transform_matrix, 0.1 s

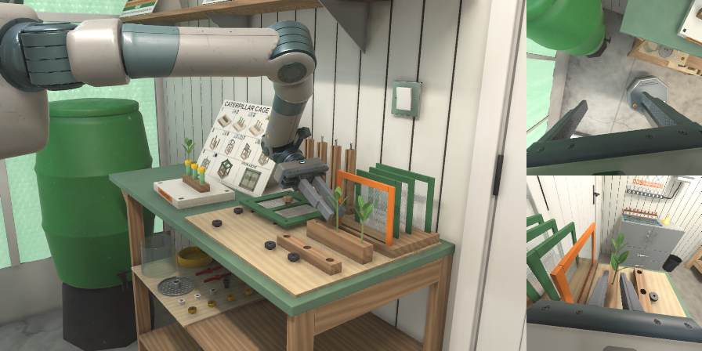R 465 -632 91, -38 -80 -47, -90 43 0, 26. L 397 418 340, 0 0 -100, 0 -100 0, 128. Base. Camera -484 -1012 456, 83 50 -26, 52 -86 0
right matrix: -0.198 -0.905 -0.377 0.465 -0.427 0.426 -0.798 -0.632 0.882 0.003 -0.471 0.091; gripper: 0.026
left matrix: 1.000 0.000 -0.002 0.397 0.000 -1.000 0.000 0.418 -0.002 0.000 -1.000 0.340; gripper: 0.128
base: 0.000 0.000 0.000

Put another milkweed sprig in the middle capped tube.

right matrix: -0.198 -0.906 -0.374 0.462 -0.427 0.423 -0.799 -0.637 0.882 0.001 -0.471 0.088
left matrix: 1.000 0.000 -0.001 0.397 0.000 -1.000 0.000 0.419 -0.001 0.000 -1.000 0.339
